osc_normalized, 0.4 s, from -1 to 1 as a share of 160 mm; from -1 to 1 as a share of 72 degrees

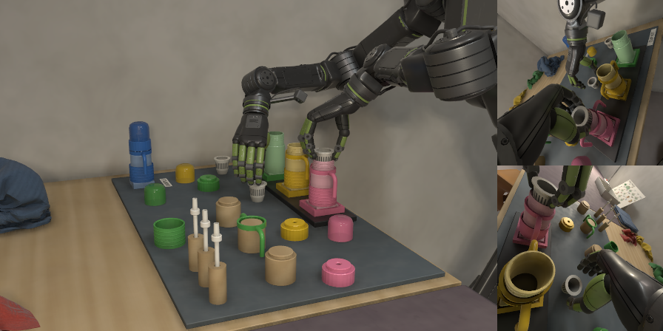R 467 -283 73, 1 -1 -100, 50 87 0, 59, tips 15 10 124, 21 84 126, 4 84 126, -12 84 122, -28 86 109. L 369 -151 147, 7 -1 -100, -77 64 -6, 29, tips 15 -24 124, 21 -68 125, 4 -68 125, -12 -62 122, -28 -64 109. Base. Camera 939 912 470, -34 -90 -28, -94 35 -1

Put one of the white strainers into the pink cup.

[0.003, -0.002, -0.160, 0.000, 0.000, 0.000, 0.08, 0.000, 0.049, 0.000, 0.000, -0.052, 0.000, 0.000, -0.058, 0.000, 0.000, -0.053, 0.000, 0.000, -0.059, 0.001, 0.001, 0.000, 0.020, 0.000, 0.000, 0.000, 0.29, -0.001, 0.088, 0.011, 0.002, -0.055, 0.006, 0.000, -0.050, 0.007, 0.000, -0.028, 0.000, -0.001, -0.023, 0.000, 0.000, 0.000, 0.000]
